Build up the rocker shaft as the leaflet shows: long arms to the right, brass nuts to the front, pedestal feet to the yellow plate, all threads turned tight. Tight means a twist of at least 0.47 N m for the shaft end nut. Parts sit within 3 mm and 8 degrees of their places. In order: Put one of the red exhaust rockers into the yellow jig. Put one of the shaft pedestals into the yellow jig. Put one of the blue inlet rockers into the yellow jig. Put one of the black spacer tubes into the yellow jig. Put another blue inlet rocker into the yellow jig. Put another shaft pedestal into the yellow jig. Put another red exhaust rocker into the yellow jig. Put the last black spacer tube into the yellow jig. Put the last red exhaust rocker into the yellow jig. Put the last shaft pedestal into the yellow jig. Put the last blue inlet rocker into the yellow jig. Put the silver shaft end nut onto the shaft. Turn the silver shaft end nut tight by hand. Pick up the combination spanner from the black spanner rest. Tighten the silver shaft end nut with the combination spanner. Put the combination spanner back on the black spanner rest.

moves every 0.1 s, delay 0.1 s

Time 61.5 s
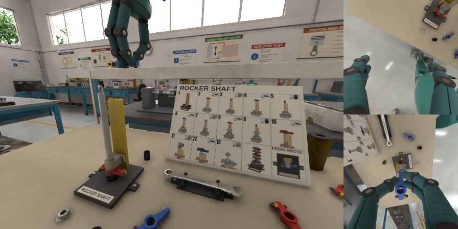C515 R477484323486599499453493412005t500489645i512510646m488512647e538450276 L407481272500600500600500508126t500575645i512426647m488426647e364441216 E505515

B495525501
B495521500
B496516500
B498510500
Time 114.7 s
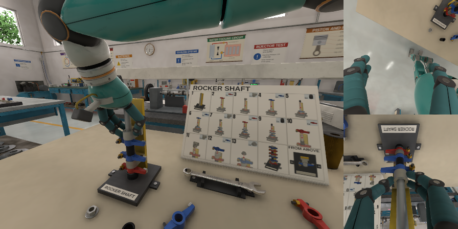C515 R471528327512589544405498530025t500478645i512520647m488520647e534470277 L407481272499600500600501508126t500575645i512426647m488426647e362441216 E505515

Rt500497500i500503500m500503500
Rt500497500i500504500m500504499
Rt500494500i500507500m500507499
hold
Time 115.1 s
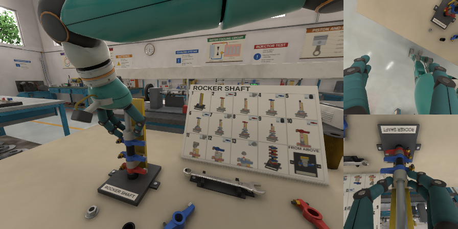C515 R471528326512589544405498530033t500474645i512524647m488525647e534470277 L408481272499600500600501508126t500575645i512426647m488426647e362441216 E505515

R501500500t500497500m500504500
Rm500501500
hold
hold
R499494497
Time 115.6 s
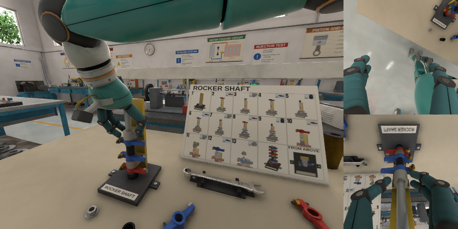C515 R471528326512589544405498530040t500471645i512528647m488528647e534470277 L408481272499600500600501508126t500575645i512426647m488426647e362441216 E505515

R498488494
R497484489
R496485484499500500500
R495486481
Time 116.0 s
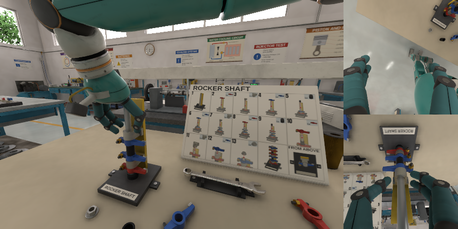C515 R470523323512589544404498530040t500471645i512528647m488528647e534467277 L408481272499600500600501508126t500575645i512426647m488426647e362441216 E505515

R497489481498500500500
R503494484
R511499487498499501500
R526505486497499501500
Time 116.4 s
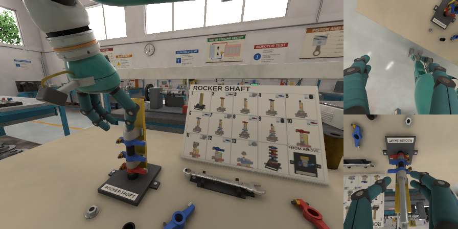C515 R469519316512590542404499529040t500471645i512528647m488528647e535466277 L407481272500600500600500508126t500575645i512426647m488426647e362441216 E505515

R542510484496499500500e545504507
R552515485494498500500e555506505
R558517487493497500500
R560519488493497501500
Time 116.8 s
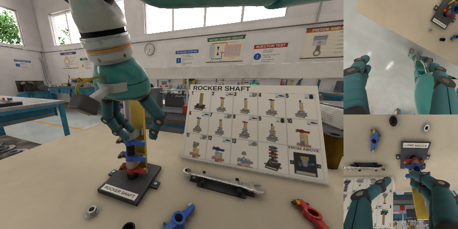C515 R489524308509593536404499526040t500471645i512528647m488528647e560469280 L407481272500600500600500508126t500575645i512426647m488426647e362441216 E505515

R561519488492497501500
R561520488492496500500
R561520489492496501500
R561520489492497501500
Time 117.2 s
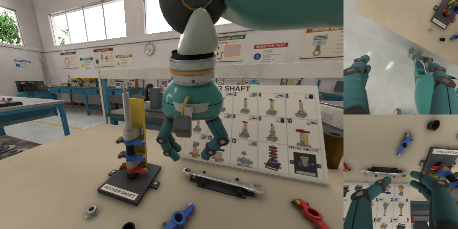C515 R515533303506596527402500521040t500471645i512528647m488528647e588474273 L407481272500600500600500508126t500575645i512426647m488426647e362441216 E505515

R562519488492497501500e555501470
R561519488492497501500
R562520488493497501500
R560519489494497501500
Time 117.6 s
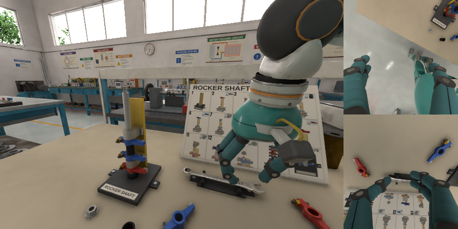C515 R542541297503599516401500516040t500471645i512528647m488528647e611474258 L407481272500600500600500508126t500575645i512426647m488426647e362441216 E505515

R558519489494497500500
R549516491496498500500
R539513493497499500500
R526508495498499500500
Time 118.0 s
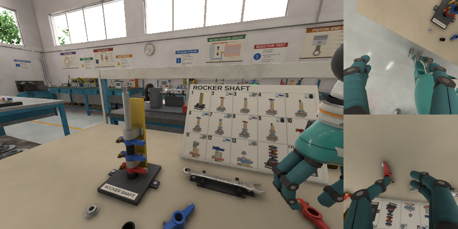C515 R565548292501600509401500512040t500471645i512528647m488528647e623473243 L408481272500600500600500508126t500575645i512426647m488426647e362441216 E505515

R516505497
R507502498
R502501499
hold
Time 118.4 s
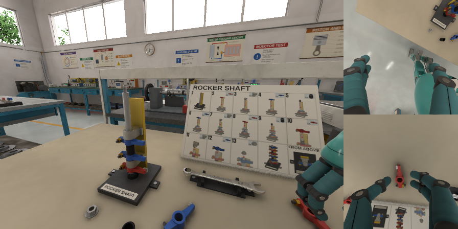C515 R571550291501600508401500512040t500471645i512528647m488528647e625473240 L407481272500600500600501508126t500575645i512426647m488426647e362441216 E505515

hold
R501505500t500505500i500495500m500495500
R502511500
R502517500500501500500i500495500m500495500
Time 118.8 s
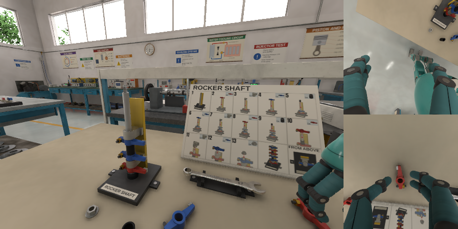C515 R572553291501600508401500512034t500474645i512525647m488525647e625474240 L407481272499600500600501508126t500575645i512426647m488426647e362441216 E505515

R502520501t500504500i500495500m500495500
R501519500500501500500i500498500m500498500
R500515500t500509497i500493498m500493498
R500510500t500503499i500497499m500497499e498502502
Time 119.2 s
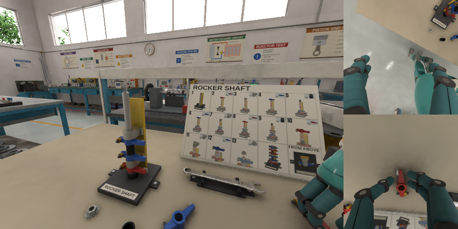C515 R572560291501600507401500513027t500478645i512521647m488521647e625477241 L408481272499600500600501508126t500575645i512426647m488426647e362441216 E505515

R500506500t500509497i500492498m500492498
R500502500t500500501i500499500m500499500
Rt500507499i500495499m500495499
R500500500t500495503i500504502m500504502
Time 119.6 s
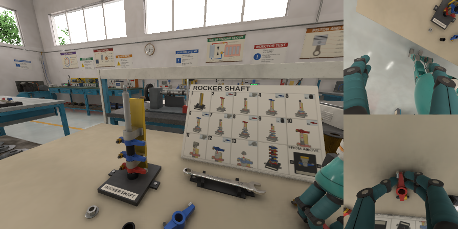C515 R572562291501600508401500513015t500484644i512516645m488516645e624478241 L408481272499600500600501508126t500575645i512426647m488426647e362441216 E505515

Rt500495502i500505502
Rt500493502m500505502
Rt500503500i500499501m500497500
Ri500497501m500494500
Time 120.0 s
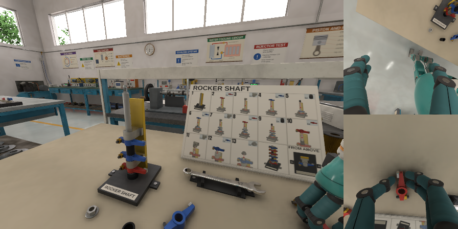C515 R572562291501600508401500513022t500480646i512517646m488520647e624478241 L408481272499600500600501508126t500575645i512426647m488426647e362441216 E505515

hold
Rt500505500i500496500m500495500
Rt500504500i500495500m500494500
Rt500499500i500495500m500499499
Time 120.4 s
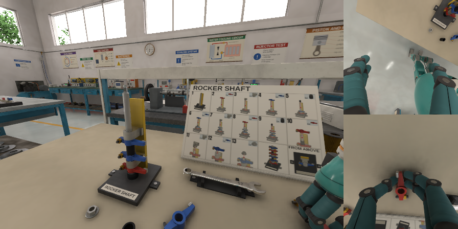C515 R572562291501600508401500513011t500485645i512514646m488514647e624478241 L407481272500600500600501508126t500575645i512426647m488426647e362441216 E505515

Rt500498500i500496500m500500499
Rt500505498i500497499m500494498
Rt500518493i500490496m500486495
Rt500528485i500483491m500478490
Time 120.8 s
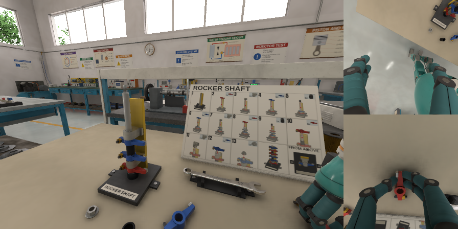C515 R572562291501600508401500513007t500487645i512510646m488512646e624478241 L408481272499600500600501508126t500575645i512426647m488426647e362441216 E505515

Rt500529483i500480490m500476489
R500498500m500476488
R500495500t500527484i500480490
R500490500
